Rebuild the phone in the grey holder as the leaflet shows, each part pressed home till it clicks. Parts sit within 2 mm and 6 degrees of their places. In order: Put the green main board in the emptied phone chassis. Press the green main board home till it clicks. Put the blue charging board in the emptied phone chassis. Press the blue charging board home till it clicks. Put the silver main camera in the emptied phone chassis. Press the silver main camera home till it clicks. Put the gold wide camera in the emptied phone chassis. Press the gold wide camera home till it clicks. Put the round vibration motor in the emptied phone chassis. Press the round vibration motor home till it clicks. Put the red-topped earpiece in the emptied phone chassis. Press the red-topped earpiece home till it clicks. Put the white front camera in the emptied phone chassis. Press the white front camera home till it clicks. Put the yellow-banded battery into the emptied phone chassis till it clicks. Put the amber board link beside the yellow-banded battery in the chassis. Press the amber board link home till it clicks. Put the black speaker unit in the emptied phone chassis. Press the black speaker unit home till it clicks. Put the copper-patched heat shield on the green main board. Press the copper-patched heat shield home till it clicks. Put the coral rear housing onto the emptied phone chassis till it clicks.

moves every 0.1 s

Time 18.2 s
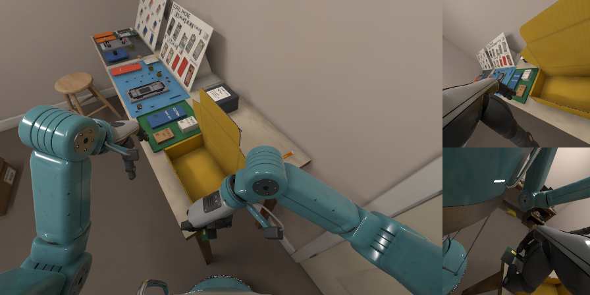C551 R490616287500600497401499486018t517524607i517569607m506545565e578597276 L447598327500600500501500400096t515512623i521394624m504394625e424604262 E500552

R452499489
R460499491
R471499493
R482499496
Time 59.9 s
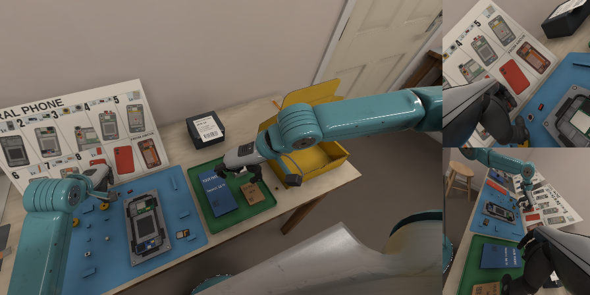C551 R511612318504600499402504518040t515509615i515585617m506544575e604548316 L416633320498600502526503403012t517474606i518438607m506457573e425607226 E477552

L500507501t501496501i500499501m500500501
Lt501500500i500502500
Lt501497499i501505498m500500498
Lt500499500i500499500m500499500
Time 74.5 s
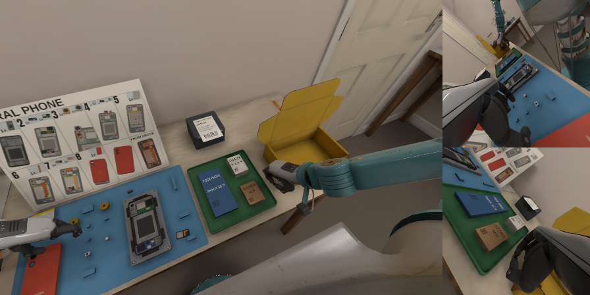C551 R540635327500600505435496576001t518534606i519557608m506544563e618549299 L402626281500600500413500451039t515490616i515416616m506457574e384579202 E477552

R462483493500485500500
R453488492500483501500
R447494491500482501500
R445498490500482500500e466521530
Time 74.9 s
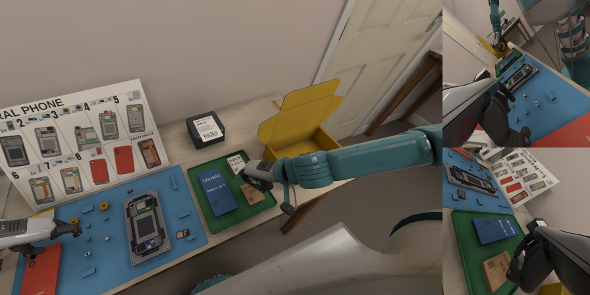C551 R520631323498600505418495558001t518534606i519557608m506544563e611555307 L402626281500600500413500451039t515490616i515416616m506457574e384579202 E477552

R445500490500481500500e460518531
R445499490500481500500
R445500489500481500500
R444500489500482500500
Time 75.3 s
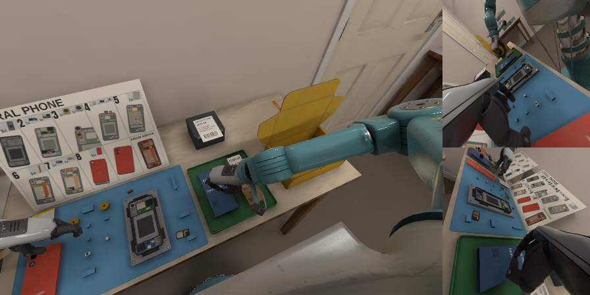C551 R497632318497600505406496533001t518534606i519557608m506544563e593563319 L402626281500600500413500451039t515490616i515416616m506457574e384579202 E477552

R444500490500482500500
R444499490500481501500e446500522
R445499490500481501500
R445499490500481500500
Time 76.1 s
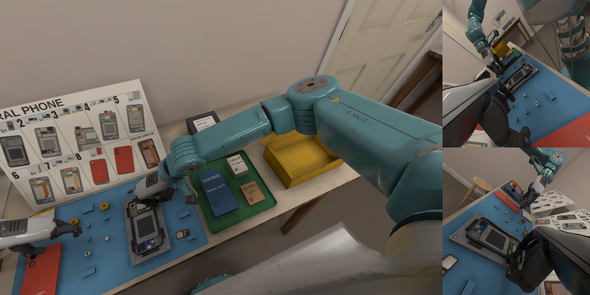C551 R451632309495600502402496479001t518534606i519557608m506544563e545559330 L402626281500600500413500451039t515490616i515416616m506457574e384579202 E477552

R448506491500482500500
R454510492500484501500
R470515494500489501500
R486517497500493501500
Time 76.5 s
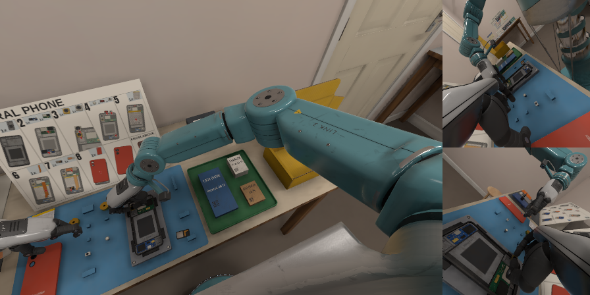C551 R435637306495600501408496460001t518534606i519557608m506544563e525561323 L402626281500600500413500451039t515490616i515416616m506457574e384579202 E477552

R496512500
hold
R500501500
hold
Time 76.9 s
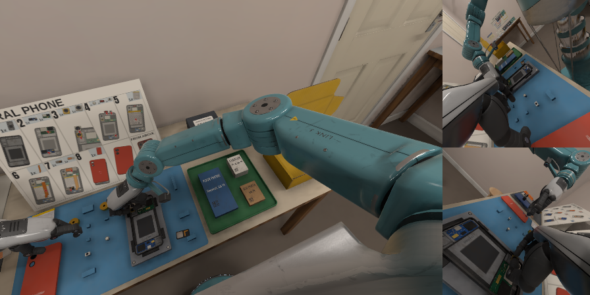C551 R434639306494600501409495459001t518534606i519557608m506544563e523564321 L402626281500600500413500451039t515490616i515416616m506457574e384579202 E477552

hold
R499501502494500497500
R498503502488499494500
R498504500489499496500
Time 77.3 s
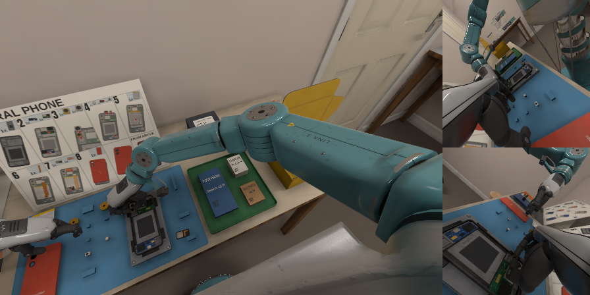C551 R434640306499600491409496459001t518534606i519557608m506544563e522567319 L402626281500600500413500451039t515490616i515416616m506457574e384579202 E477552

R499504499
hold
R500502500
hold
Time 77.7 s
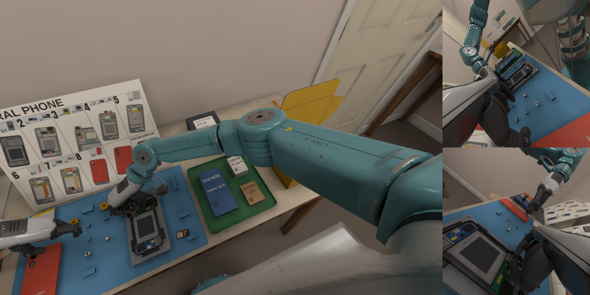C551 R434641306500599489409495459001t518534606i519557608m506544563e521569317 L402626281500600500413500451039t515490616i515416616m506457574e384579202 E477552

hold
hold
R501500500
R501500499
hold
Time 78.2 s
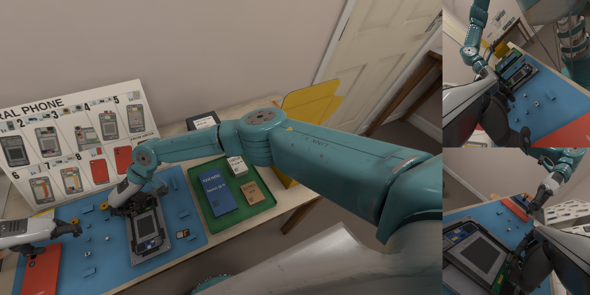C551 R434641306500599489409495459001t518534606i519557608m506544563e521569317 L402626281500600500413500451039t515490616i515416616m506457574e384579202 E477552

hold
hold
R501500500499500499500t500503499i500497499
R500500500498500499500t500501500i500499500
R500500500t500499500i500501500
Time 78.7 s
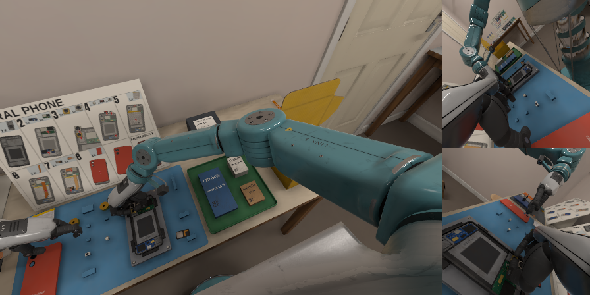C551 R434641306500599487409495459001t518534606i519557608m506544563e521569317 L402626281500600500413500451039t515490616i515416616m506457574e384579202 E477552

R500499500t500498500i500502500
R501495500501500498500t500497500i500503500
R502490501501500495500t500493500i499508500m500499504
R508487504501500491500t499489501i498513500m500500506
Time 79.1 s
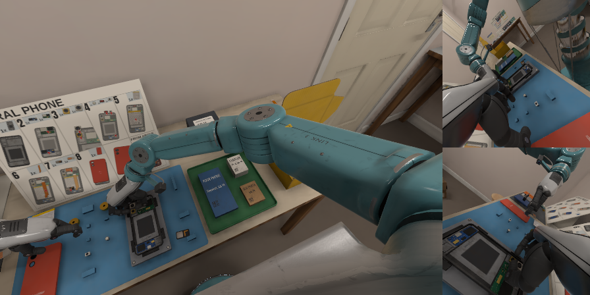C551 R435638306505599488409500459009t518529606i518563608m506544565e520567318 L402626281500600500413500451039t515490616i515416616m506457574e384579202 E477552

R515488506502500488500t498486502i498516500m500500506
R518492507502500488500t496485507i497517505m500500506
R517496506502500490500t498487508i498513508m500499505
R511499504501500494500t498492506i499509507
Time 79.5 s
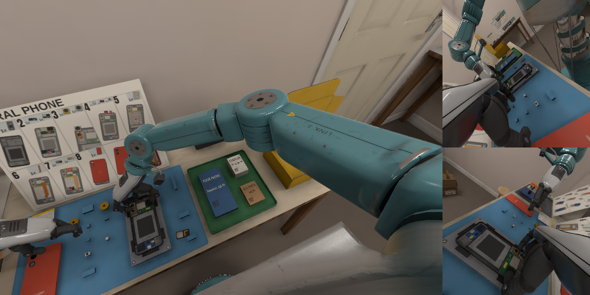C551 R442635309520598491410515459035t515512614i515582614m506543573e520561321 L402626281500600500413500451039t515490616i515416616m506457574e384579202 E477552

Rt499495503m500500502
R500500500500500499500t499498501i500501501
Rt501499500
R500500500t501500500
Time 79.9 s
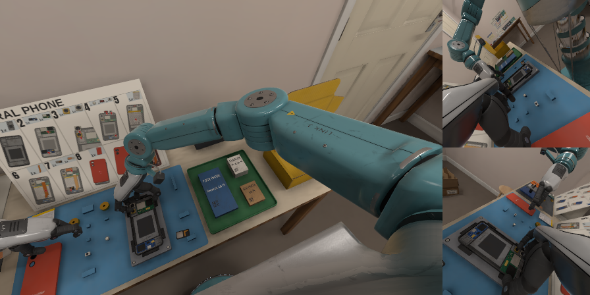C551 R443635309521597491410516459040t515509615i515584616m506543574e520560321 L402626281500600500413500451039t515490616i515416616m506457574e384579202 E477552

R500503500
R500508499
R500511498
R501510498
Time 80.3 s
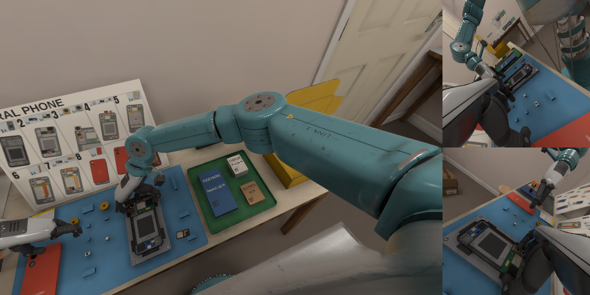C551 R442637309520597491410515459038t515509615i515582615m506543574e520562320 L402626281500600500413500451039t515490616i515416616m506457574e384579202 E477552

R503511499
R504512499i500503502
hold
Ri500505503
R505510500i499506503
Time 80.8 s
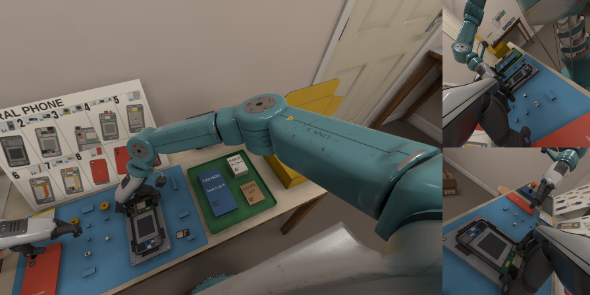C551 R442638309519598491410513460038t515509615i515581614m506543574e520563320 L402626281500600500413500451039t515490616i515416616m506457574e384579202 E477552

Ri499507504
hold
R504508500i500508504 L500500501t500498496i500503496
R503497500501501499500i500509504 L504501502t501492491i501508491
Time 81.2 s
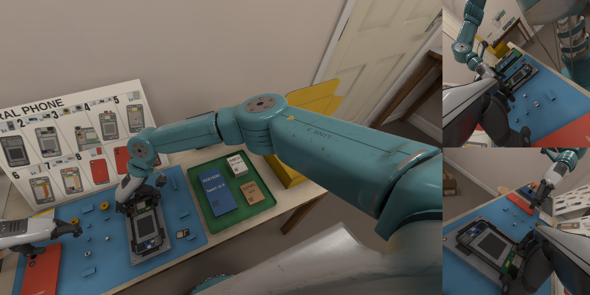C551 R442637309518598491409513460038t515509615i515581615m506543574e520563320 L402626281500600500413500451038t515490615i515417615m506457574e384579202 E477552

R504485501501503500500 L510502504t502488491i502512492
R514478502501507501500i500508502 L516503506500501499500t502489495i502511496
R528477505501511501500i500498499 L520504507501503498500t501490498i501509499
R541483507501514502500i500495498e548475524 L525506508501504498500t501491500i501511500
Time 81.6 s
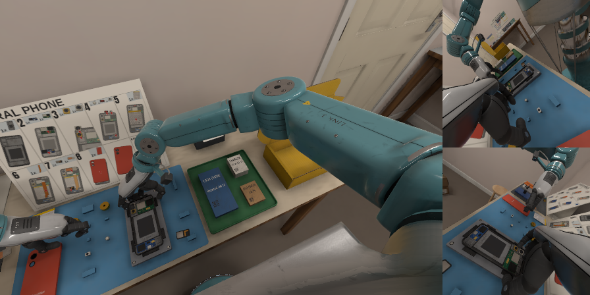C551 R448630310516598491406512469042t515509615i515590619m506543574e530557327 L408627283501600501412501453019t517477607i517430608m506457574e386581204 E477552

R549487508502515502500 L528507509501504498500i501505500
R552491508502516502500 L527508509501504498500t501495500i501505500
R553493507502516503500i500499499 L523508508501503499500t500498500i500501500
R553494506502516502500 L515509505500502499500t499504499i500504499m500500499
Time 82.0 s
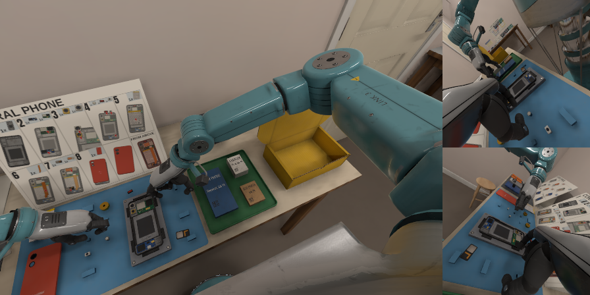C551 R469626313509599491401509491040t515509615i515585617m506543574e554549334 L419631287504600502409504458008t518470607i518437608m506457574e390586208 E477552

R553495506502516502500 L508509503t500503500i500502500m500499500
R552495507502516502500 L503506501t500498500i500501500m500499500
R552495508502516501500 Lt500497499i500502499m500500499
R552495508503516501500 Lt500499500i499500500m500501500
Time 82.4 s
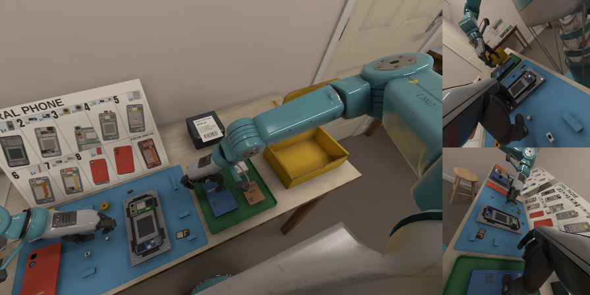C551 R491623317504600493401505515040t515509615i515585616m506543574e580549330 L421633288504600502409505458008t517470607i518438608m506456574e391588210 E477552

R552496507503516501500 Lt500500499i500501500
R552495507503516501500 Lt501497499i501503499m500500499
R552495507503516501500 Lt500499500i500501500m500500501
R549496507503516500500 Lt500497499i500502499m500500499
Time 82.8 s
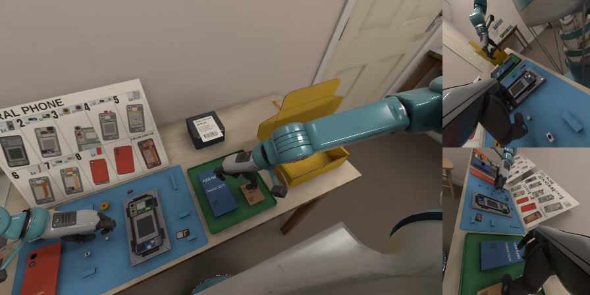C551 R512621320500600497407502538040t515509615i515585616m506543574e603548317 L421633288504600502409505458005t518468606i519441607m506457573e391588209 E477552

R544496506503514500500 Lt500499501i499498501m500500501
R534497505502510500500
R524498504501506500500
R512499502 Li500499500
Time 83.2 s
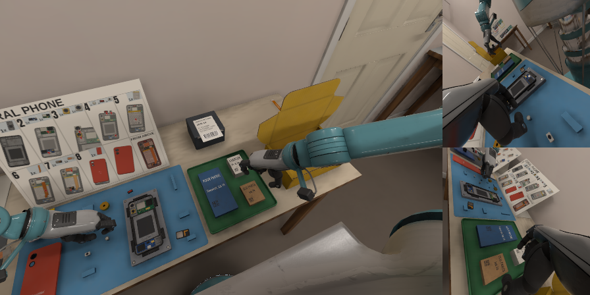C551 R527620323500600500414500552040t515509615i515585616m506543574e616544305 L421633288504600502409505458005t518467606i518439608m506457574e391588210 E477552

hold
R500500500
hold
hold
L500508500
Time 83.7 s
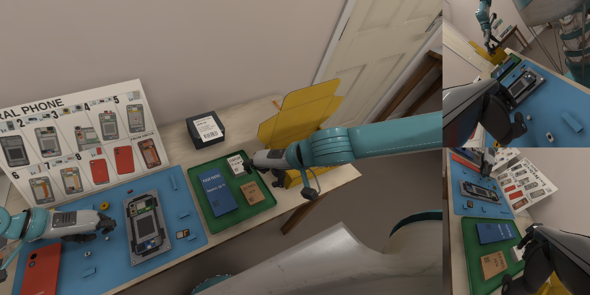C551 R528619323500600500415500552040t515509615i515585616m506543574e617544304 L421633288504600502409505458005t518467606i518438608m506457574e391588209 E477552

L500516500
L501520499
L500520499
L500516500
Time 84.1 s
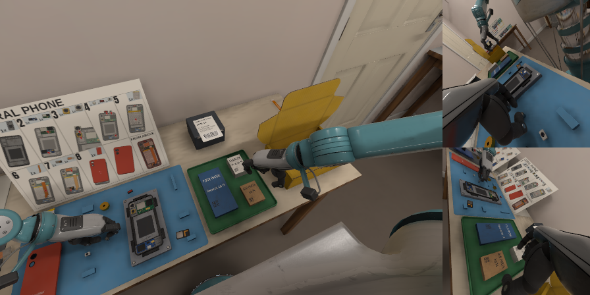C551 R528619323500600500415500552040t515509615i515585616m506543574e617544304 L421640287504600502409505458005t518467606i518438608m506457574e393590209 E477552

L500512500
hold
L500502500
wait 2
Lt500495500i500505500
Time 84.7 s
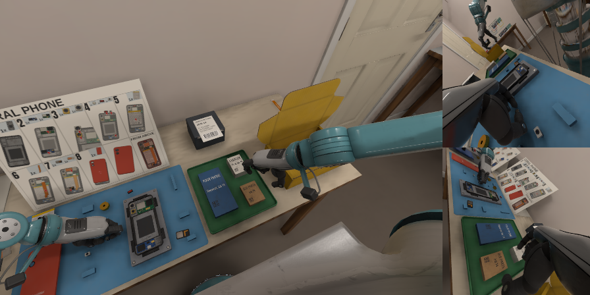C551 R528619323500600500415500552040t515509615i515585616m506543574e616544304 L421644287504600502409505458005t518467606i518438608m506457574e394591209 E477552

hold
Li501505500
Li501505500
Lt500503499i500501499
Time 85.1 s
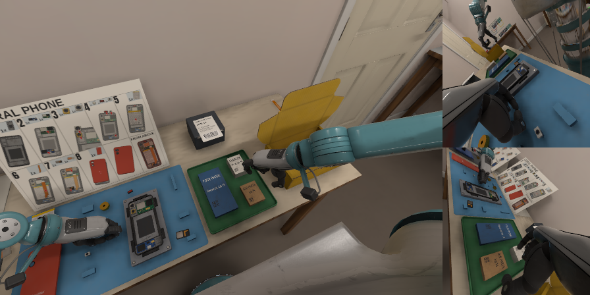C551 R528619323500600500415500552040t515509615i515585616m506543574e616544304 L421643288504600502409505458000t518463607i519443608m506457574e394591210 E477552

Lt500500498i500503498m500500498
Lm500500497
Lt501497499i501503499m500500497
Lt500498499i500502499m500500497
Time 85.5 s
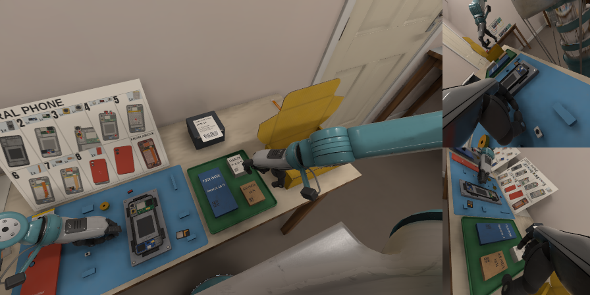C551 R528619323500600500415500552040t515509615i515585616m506543574e617544304 L421643287504600502409505458000t518465606i519444607m506457571e394591209 E477552

Lt500498500m500500497
Lm500500497
hold
L500496500
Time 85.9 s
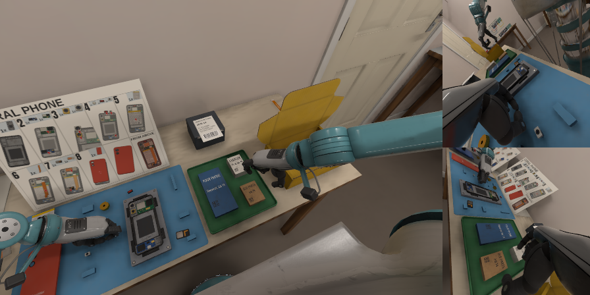C551 R528619323500600500415500552040t515509615i515585616m506543574e616544304 L421643288504600502409505458000t518465606i519444607m506457568e394591209 E477552

L501491500
L504486500
L509484499
L516484499
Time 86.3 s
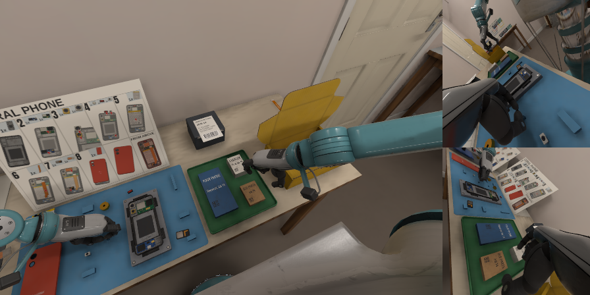C551 R528619323500600500415500552040t515509615i515585616m506543574e617544304 L423638287504600502409504458000t517465607i519444607m506457568e393590209 E477552

L524487499
L532491499
L538494499
L543497498
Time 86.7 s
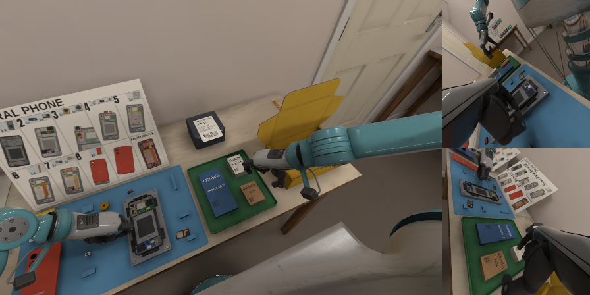C551 R528619323500600500415500552040t515509615i515585616m506543574e616544304 L435634287504600502409504458000t517465607i519444607m506457568e395592210 E477552

L546500498501501500500
L545504498
L540507498
L527510498
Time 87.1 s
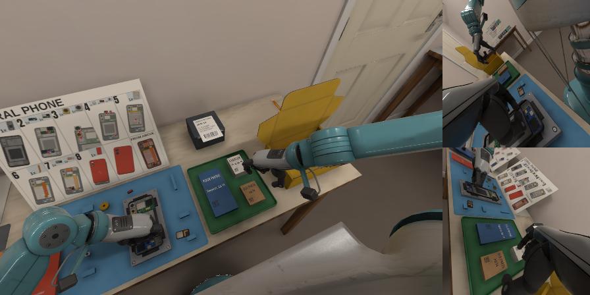C551 R528619323500600500415500552040t515509615i515585616m506543574e616544304 L454635286504600502409504459000t517465607i519444607m506457568e402597213 E477552

L514512499e513508499
L505509500
hold
L500501500
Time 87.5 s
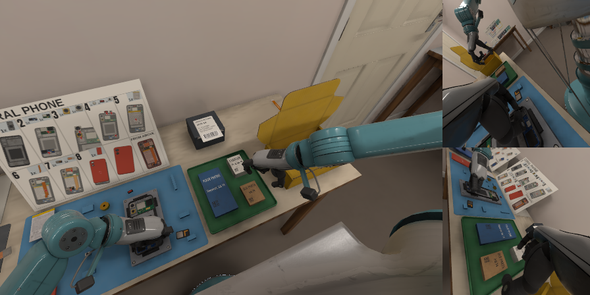C551 R528620323500600500415500552040t515509615i515585616m506543574e616544304 L457639286504600502409505459000t517465607i519444607m506457568e406600213 E477552

hold
hold
L500501500501500500500
L500502500502500501500
L500503500
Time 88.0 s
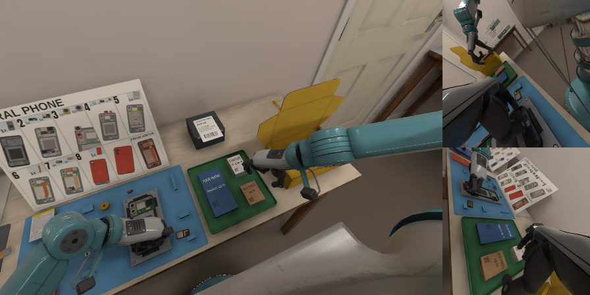C551 R528620323500600500415500552040t515509615i515585616m506543574e616544304 L457640286503600504409505459000t517465607i519444607m506457568e406600212 E477552

L500503500
L500503500
L500502500
hold
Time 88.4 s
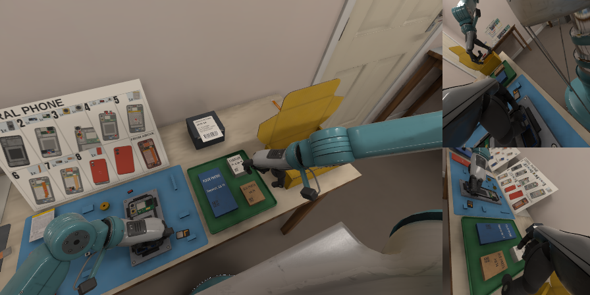C551 R528620323500600500415500552040t515509615i515585616m506543574e616544304 L457641286503600504409504459000t517465607i519444607m506457568e406600212 E477552

hold
L500500500499500499500i500501500
Lt500499500
Lt500501500i500499500
L500499501499500500500t500502500
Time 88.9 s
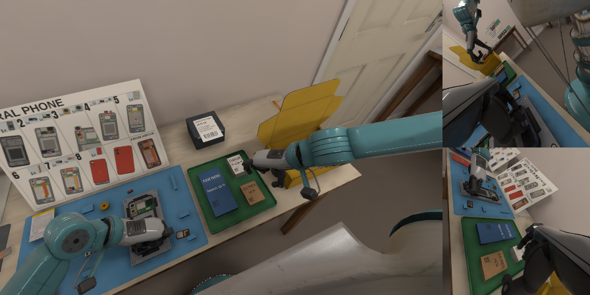C551 R528620323500600500415500552040t515509615i515585616m506543574e616544304 L457641286504600503409505459000t517465607i519444608m506457568e406600212 E477552

L500495500497500501500t500503500i500497500
L498491499494500503500t500507500i499492500m500500502
L491488497490500505500t499511501i498487500m500501503
L485489495487500506500t499514501i498484500m500500505
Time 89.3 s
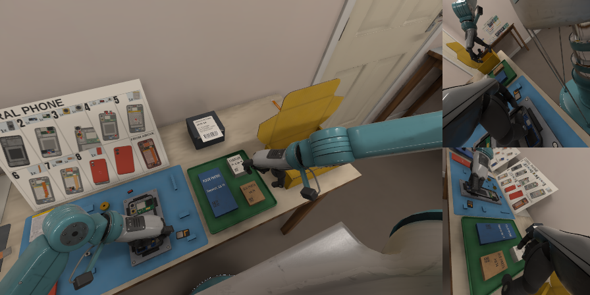C551 R528620323500600500415500552040t515509615i515585616m506543574e616544304 L456637286500600495409498459010t517472607i518437608m506457569e405599216 E477552

L483493493487499506500t498514505i497483504
L485497493488499506500t498515509i498484509m500499503
L490499496492500504500t498509507i499490508
Lt499506503
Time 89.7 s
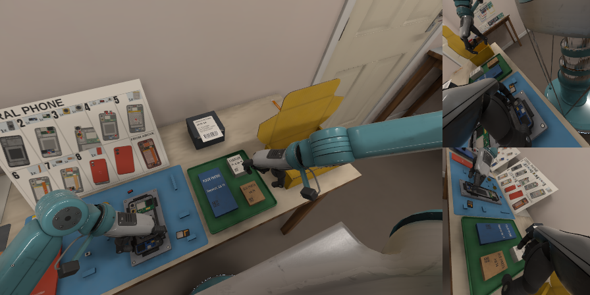C551 R528620323500600500415500552040t515509615i515585616m506543574e616544304 L450635282493598479410485460037t515488615i515416616m506457574e402597221 E477552

Lt499502501
Lt500501500
hold
L500502499
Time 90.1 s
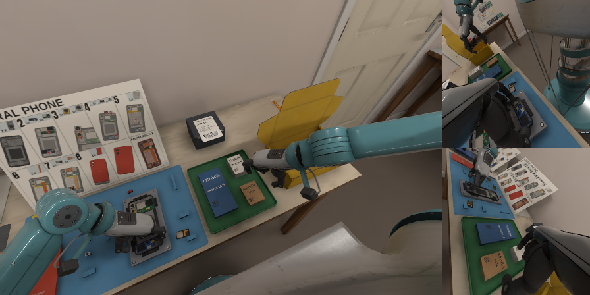C551 R528620323500600500415500552040t515509615i515585616m506543574e616544304 L449635282493597478410484460039t515490615i515416617m506456574e402597222 E477552

L500506498
L500510498
L500510498
L499511498
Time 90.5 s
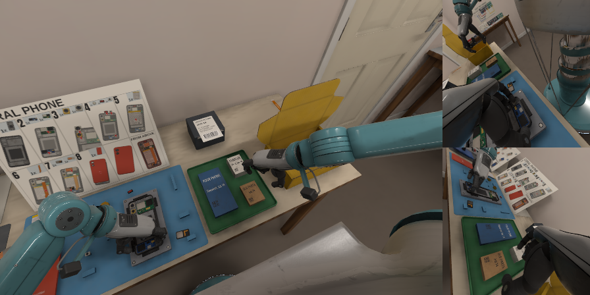C551 R528620323500600500415500552040t515509615i515585616m506543574e616544304 L450637282493598479409485460038t515490615i515418615m506456574e403597221 E477552

L498511497
Li499497501
L497509497499500502500i499496502
Li499495503
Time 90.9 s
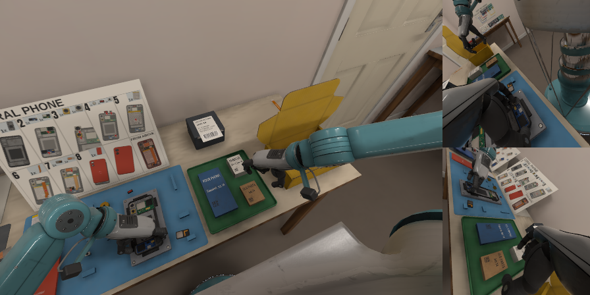C551 R528620323500600500415500552040t515509615i515585616m506543574e616544304 L450638282495598480409487460038t515491615i515418614m506456574e402597220 E477552

hold
Li500495504
L497507498t501497496i500500497
L498497499499499501500t502491491i501507493
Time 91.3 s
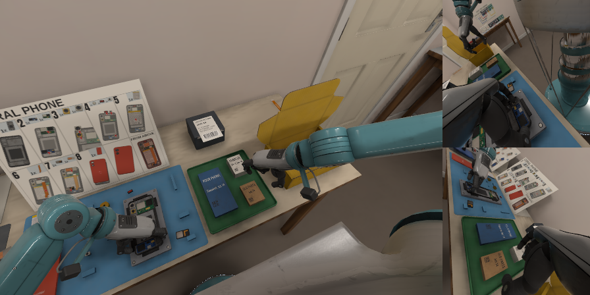C551 R528620323500600500415500552040t515509615i515585616m506543574e616544304 L450638282494598480409487460037t515489613i515417613m506456574e402597220 E477552

L498487503501499500500t502488492i501511493
L494480514503498499500t501489495i501511496
L487483524504496499500t501490499i501509499
L481489533505494498500t501491500
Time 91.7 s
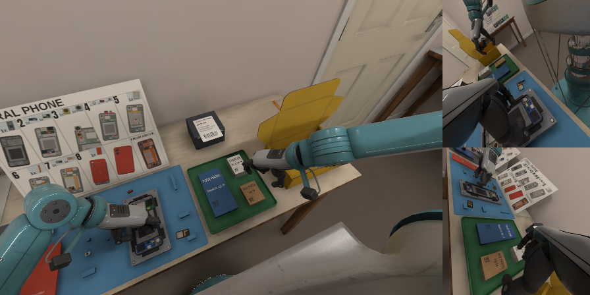C551 R528619323500600500415500552040t515509615i515585616m506543574e616544304 L446632289497599485411490455017t517475607i517431608m506456574e401595222 E477552

L477493538506494498500t501494500i501505500
L475497541506494498500t499505499i500501499
L474499542506493498500t500503498i501505498m500500498
L475500543506493499500t500501500i500502500m500500501
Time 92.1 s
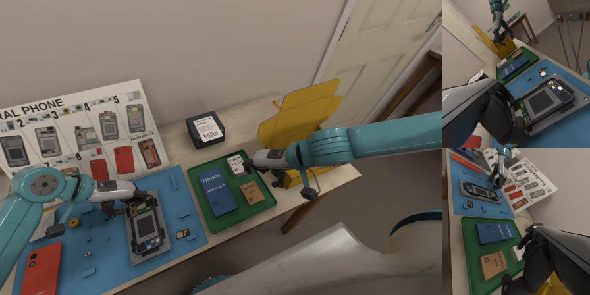C551 R528620323500600500415500552040t515509615i515585616m506543574e616544304 L436630306501600493416497447015t517475606i518435607m506456573e400593230 E477552

L475501542506493499500
L477503539506494499500t501496501
L479506533506494500500t500499500i500502500
L486510523505496500500t500496498i501504498m500500497
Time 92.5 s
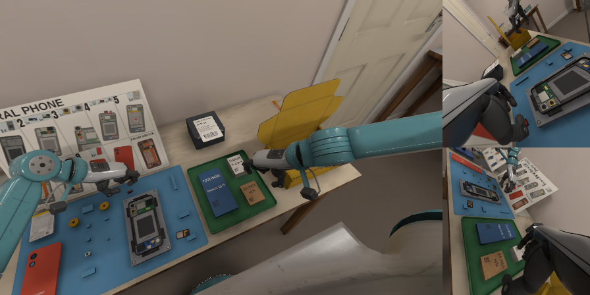C551 R528620323500600500415500552040t515509615i515585616m506543574e616544304 L426632322503600501420502440011t518472607i518436608m506457574e402591238 E477552

L492512512503498500500t500499500i500499500m499500500
L498509504t500499500
Lm500500502
L500501500i500499500
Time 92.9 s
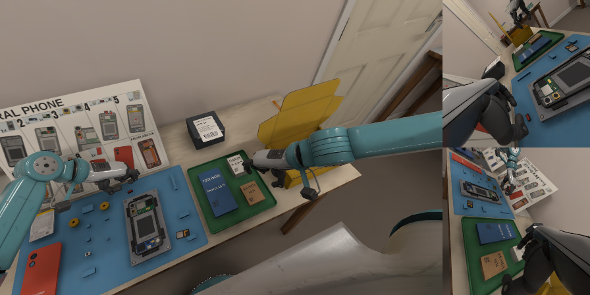C551 R528620323500600500415500552040t515509615i515585616m506543574e616544304 L425635324503600502421504439010t517471606i518435608m506457575e403591240 E477552

hold
hold
L500508500
L501516500
L501521499
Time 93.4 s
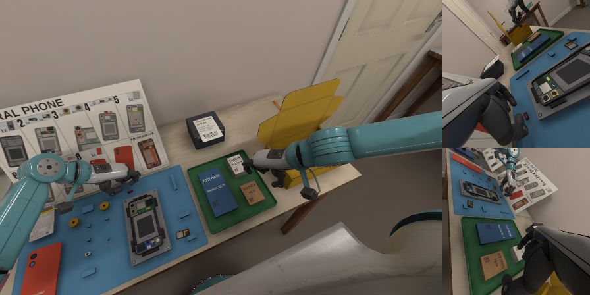C551 R528620323500600500415500552040t515509615i515585616m506543574e616544304 L425638324503600502421504439010t517471606i518435607m506457575e404592240 E477552

L501521500500501500500
L500518500
L500513500
L500507500
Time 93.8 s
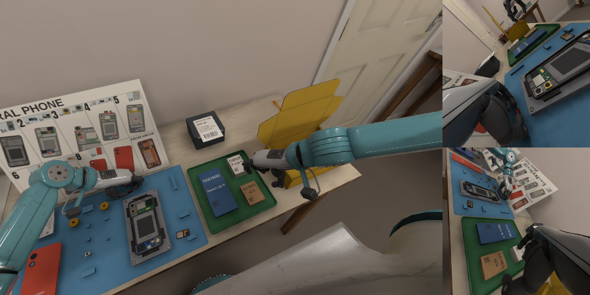C551 R528620323500600500415500552040t515509615i515585616m506543574e616544304 L425646324503600502420504440010t517471606i518435607m506457575e406593240 E477552

hold
hold
Lt500498501i500502501
Lt500496501i500504501
Li500505500
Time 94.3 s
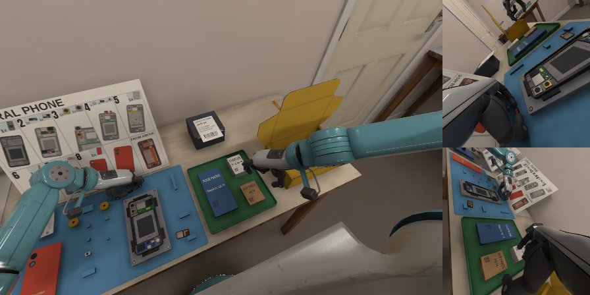C551 R528620323500600500415500552040t515509615i515585616m506543574e616544304 L425646324503600502420504440008t518469606i518437608m506457575e406593240 E477552

Lt500497500i500505500
Lt500498500i501505500
Lt500502500i500501500
Lt500500499i500502499m500500499
